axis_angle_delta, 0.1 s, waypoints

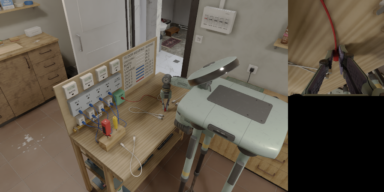R 519 -226 825, -16 20 -97, -78 -62 0, 13. Base. Camera -125 860 1919, 49 -62 -62, -78 -63 1

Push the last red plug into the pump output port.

position: 0.3 0.1 1.3; rotation: 0.91 -0.28 -0.30 0.2; gripper: 0.0
base: 0.0 0.0 0.0
